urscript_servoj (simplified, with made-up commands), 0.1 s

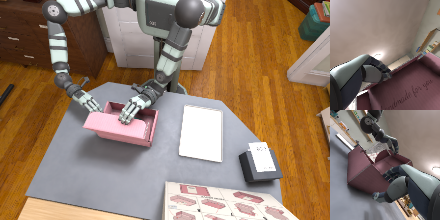R joints 93 47 40 79 -42 -31 -85, 566 -153 59, 28 63 -72, 29 66 69, 50, tips 13 8 104, 17 71 105, 3 70 105, -11 71 102. L joints 125 -12 13 103 -3 87 2, 627 14 209, 88 -35 -31, -35 -4 -94, 1, tips 11 -35 105, 17 -46 105, 3 -51 107, -11 -51 102. Torso joints 742. Base. Camera 844 199 765, -46 -9 -88, -28 96 5
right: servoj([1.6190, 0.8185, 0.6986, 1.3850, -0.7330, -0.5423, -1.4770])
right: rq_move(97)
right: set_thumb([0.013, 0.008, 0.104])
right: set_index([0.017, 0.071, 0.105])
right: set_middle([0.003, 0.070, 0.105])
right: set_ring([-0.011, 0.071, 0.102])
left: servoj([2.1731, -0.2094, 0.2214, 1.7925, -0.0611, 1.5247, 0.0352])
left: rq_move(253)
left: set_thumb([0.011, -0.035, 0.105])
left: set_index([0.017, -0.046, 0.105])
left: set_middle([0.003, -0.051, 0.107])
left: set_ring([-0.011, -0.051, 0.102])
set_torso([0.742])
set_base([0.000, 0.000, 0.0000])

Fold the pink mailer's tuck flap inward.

right: servoj([1.6147, 0.8082, 0.6917, 1.3726, -0.7138, -0.5399, -1.4737])
right: rq_move(145)
right: set_index([0.017, 0.052, 0.103])
left: servoj([2.0747, -0.2439, 0.1677, 1.6887, -0.0619, 1.5604, 0.0550])
left: rq_move(255)
left: set_thumb([0.015, -0.055, 0.097])
left: set_index([0.017, -0.036, 0.101])
left: set_middle([0.004, -0.038, 0.102])
left: set_ring([-0.010, -0.048, 0.102])
set_torso([0.741])
set_base([0.000, 0.000, -0.0001])
